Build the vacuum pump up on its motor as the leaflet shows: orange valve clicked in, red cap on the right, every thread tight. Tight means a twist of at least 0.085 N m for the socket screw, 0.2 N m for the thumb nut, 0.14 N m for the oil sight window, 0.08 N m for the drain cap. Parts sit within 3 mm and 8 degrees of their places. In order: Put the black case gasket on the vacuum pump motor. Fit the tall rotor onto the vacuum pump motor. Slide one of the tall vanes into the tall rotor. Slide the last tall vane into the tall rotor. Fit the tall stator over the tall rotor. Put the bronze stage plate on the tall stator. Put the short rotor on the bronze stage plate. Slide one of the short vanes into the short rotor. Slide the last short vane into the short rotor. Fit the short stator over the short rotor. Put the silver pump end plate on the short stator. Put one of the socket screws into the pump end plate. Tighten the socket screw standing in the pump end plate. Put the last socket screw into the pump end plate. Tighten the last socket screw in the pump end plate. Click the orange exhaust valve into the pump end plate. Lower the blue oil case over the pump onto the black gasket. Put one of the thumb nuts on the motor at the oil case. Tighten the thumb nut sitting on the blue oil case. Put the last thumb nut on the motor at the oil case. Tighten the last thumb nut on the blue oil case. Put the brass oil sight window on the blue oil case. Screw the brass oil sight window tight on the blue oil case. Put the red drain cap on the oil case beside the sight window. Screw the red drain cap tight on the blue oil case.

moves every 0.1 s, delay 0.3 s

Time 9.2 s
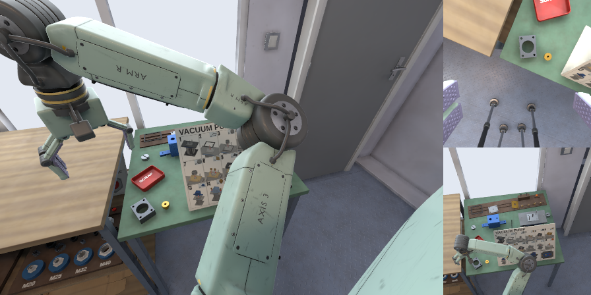C538 R433564324491599511577500564119e522541317 E465538

B494467513
B494466513
B494465513
B493464513
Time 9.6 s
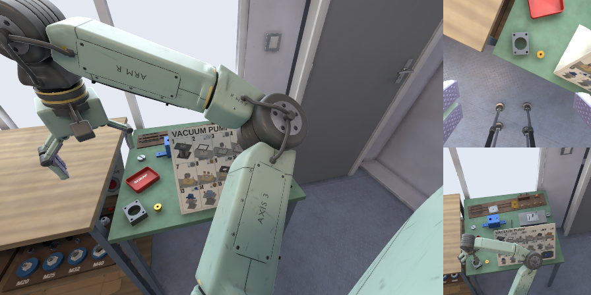C538 R433564324491599511577500564119e522541317 E465538

B493462514
B493460515
B493459516
B493459516
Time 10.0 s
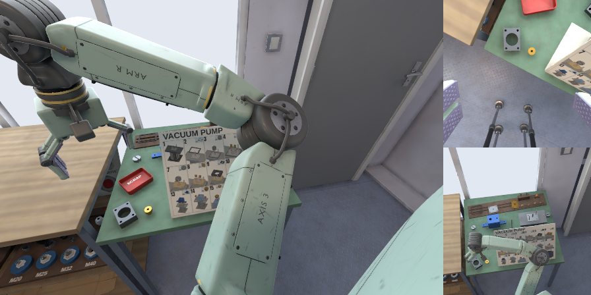C538 R433564324491599511577500564119e522540317 E465538

B493457516
B493456516
B492456516
B492455517
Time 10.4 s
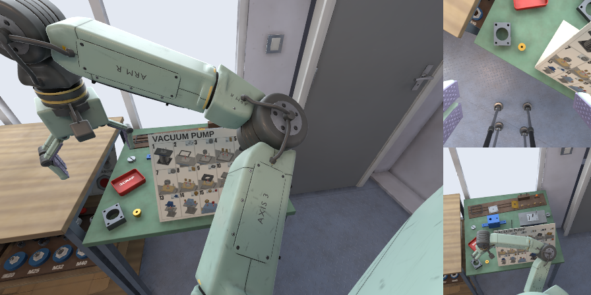C538 R434564324491599511577500564120e522541317 E465538

B492456517
B492454518
B492453518
B492453517
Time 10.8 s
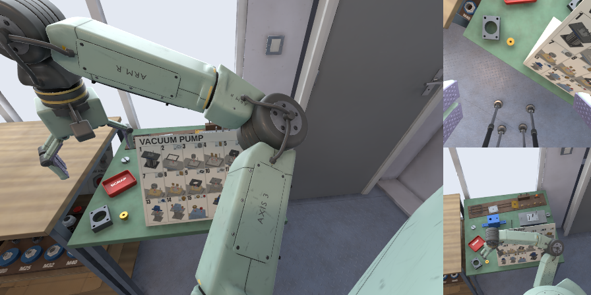C538 R433564324491599511577500564120e521541317 E465538

B492453517
B492451519
B492451519
B492451519
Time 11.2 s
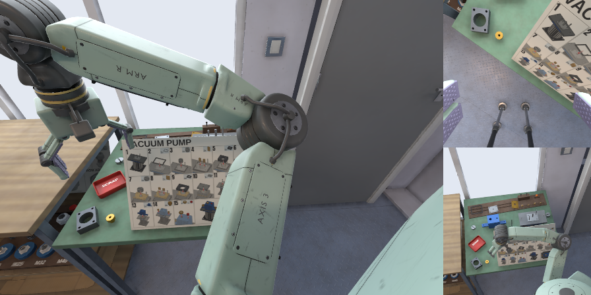C538 R433564324491599511577500564119e521541317 E465538

B492452518
B492451518
B491451518
B491451519
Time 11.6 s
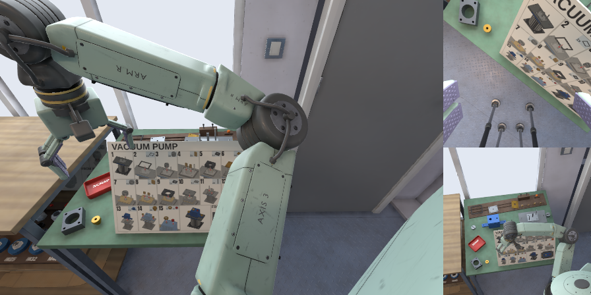C538 R433564324491599511577500564119e521541317 E465538

B492451519
B492451519
B492450518
B491450518
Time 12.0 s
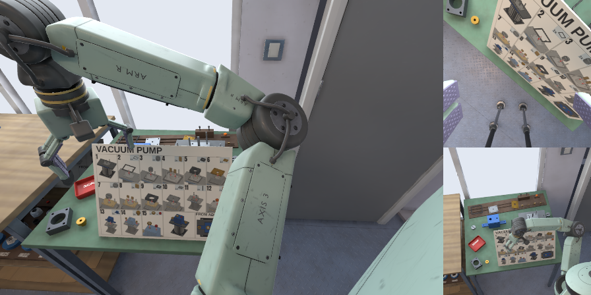C538 R433564324491599511577500564119e521541317 E465538

B492452518
B492452519
B492453518
B492453518
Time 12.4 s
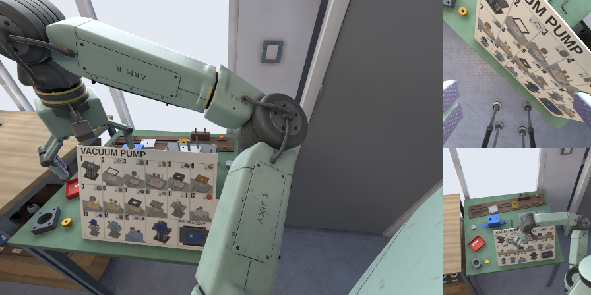C538 R433564324491599511577500564119e521541317 E465538

B492453518
B492454517
B492455516
B492455517
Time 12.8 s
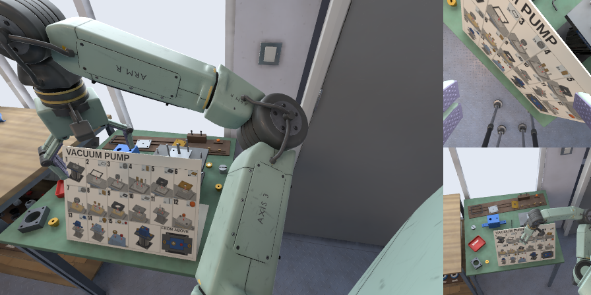C538 R433564324491599511577500564120e522541317 E465538

B492456517
B492456517
B493458516
B493459515
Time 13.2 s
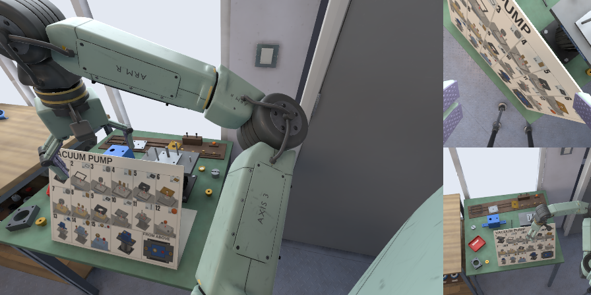C538 R433564324491599511577500564119e521541317 E465538

B493459515
B493461515
B494462515
B494463514
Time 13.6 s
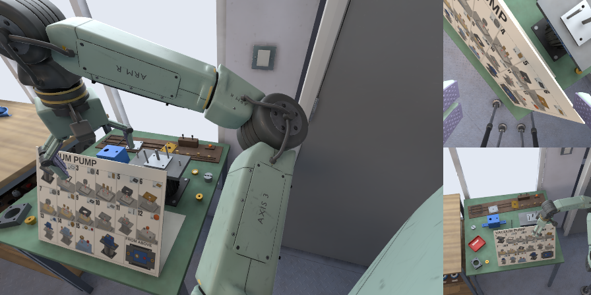C538 R434564324491599511577500564119e522541317 E465538

B494464513
B494465513
B494467513
B494468512
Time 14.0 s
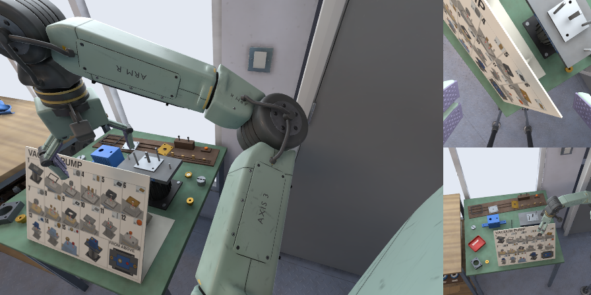C538 R434564324491599511577500564119e522541317 E465538

B494470511
B495470511
B495472511
B496474510
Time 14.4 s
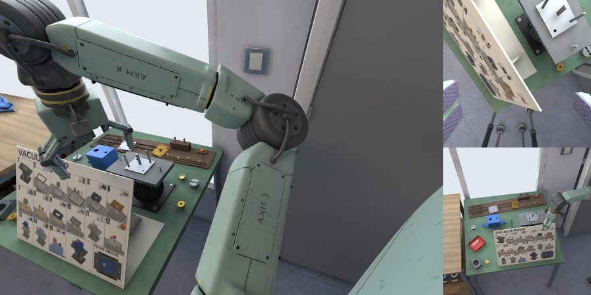C538 R433564324491599511577500564119e521541317 E465538

B496476509
B496477509
B496479508
B496480507
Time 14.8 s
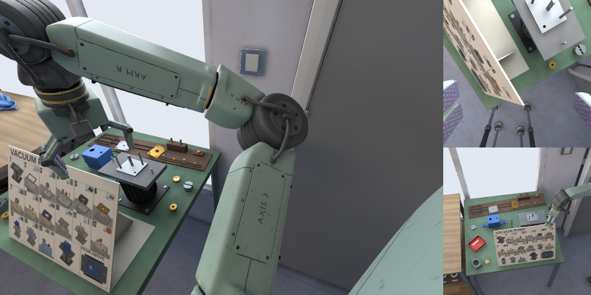C538 R433564324491599511577500564119e521541317 E465538

B496482507
B497484506
B498485506
B498487505
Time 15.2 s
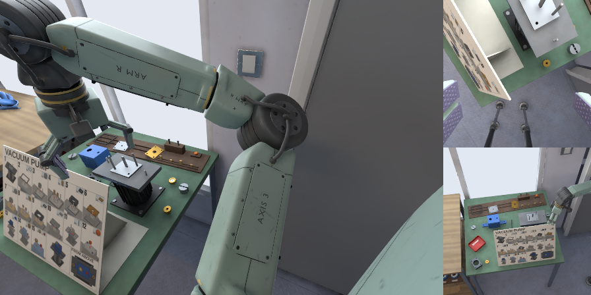C538 R433564324491599511577500564120e522541317 E465538

B498489504
B498491503
B498492503
B499494502
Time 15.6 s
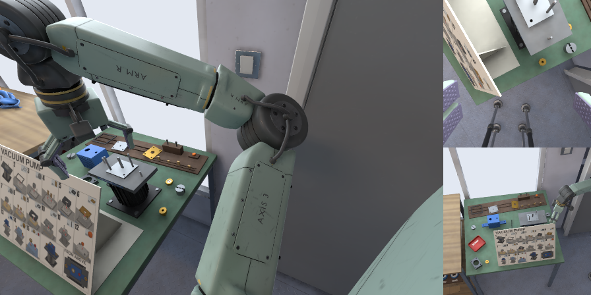C538 R433564324491599511577500564119e522541317 E465538

B499496502
B500498501
hold
hold
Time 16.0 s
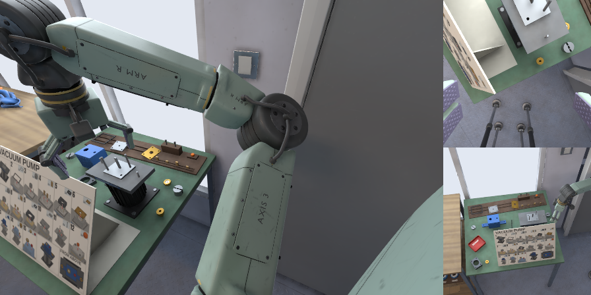C538 R433564324491599511577500564119e521541317 E465538

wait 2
E507501
E530504
E562507
E593511
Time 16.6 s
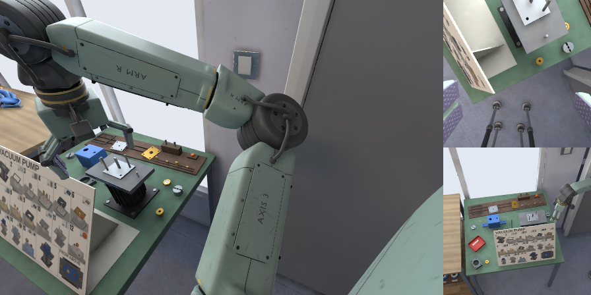C538 R433564324491599511577500564120e522541317 E465538

E610513
E606513
E582510
hold
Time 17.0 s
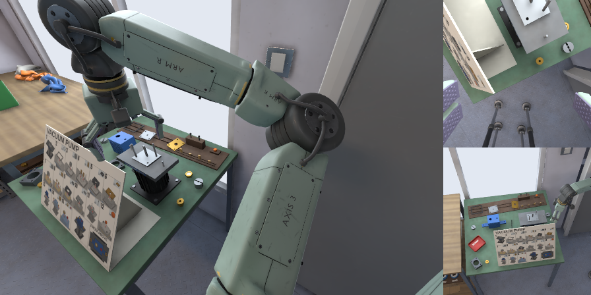C539 R454564335493599512588500547119e539540311 E477539

hold
hold
hold
hold
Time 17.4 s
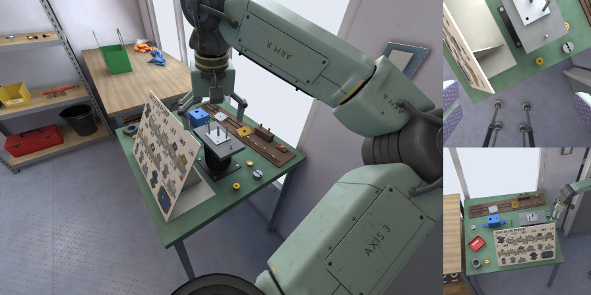C542 R497563345499599514599500511119e567539291 E499542

hold
hold
R497503507500509500460
R493507514501519501460
R488511522501528502460
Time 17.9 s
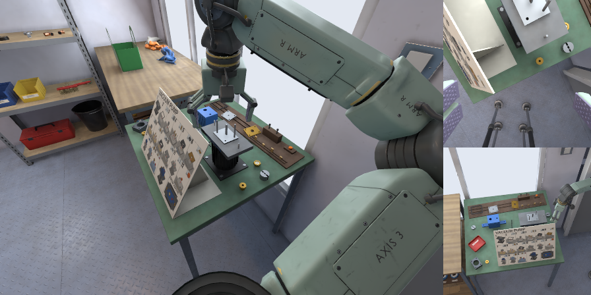C542 R500562345499599514600500509119e569539290 E500542

R486513526501534502460
R486514530501538502460e480494521
R485514530501539503460e480501525
R484515531501540503460e478500524
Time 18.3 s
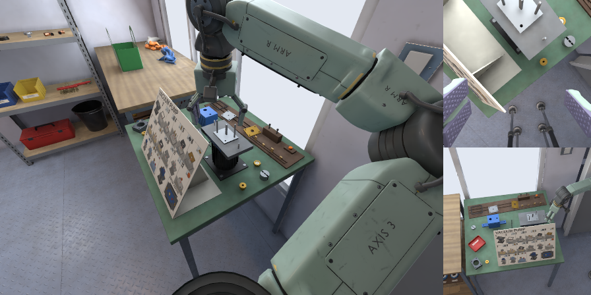C542 R497566352502599514598502478100e566536292 E500542

R484515531501541503460e477507527
R484514530500540503460e477509527
R484515530500540504460e476506524
R484515531500540504466e474501520
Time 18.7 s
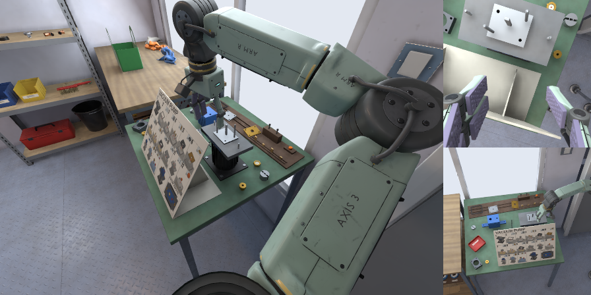C542 R491572365506599512570505429064e557534301 E500542

R484515530500539504500
R484515530499540504500
R484515530499540505500
R485514529499538505500
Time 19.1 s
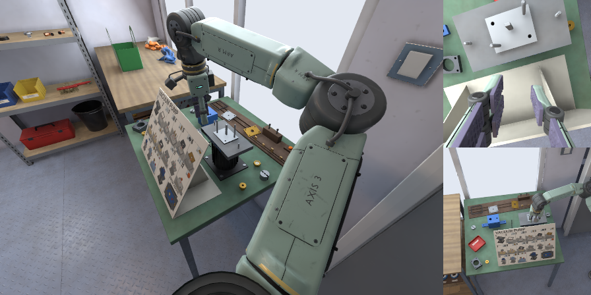C542 R484578377507599507520506402028e546536312 E500542

R485513528499536504500
R487511523499529503500
R491509516499521503500
R495505509500512502500
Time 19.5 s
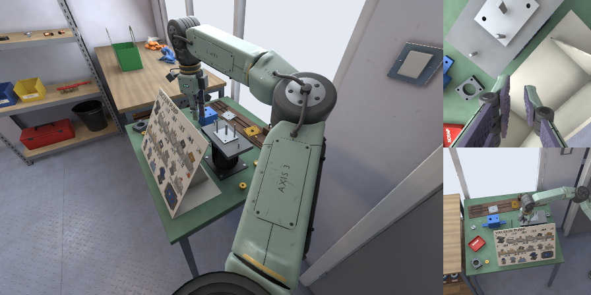C542 R478584390503600501464503407016e534539320 E500542

hold
hold
hold
hold
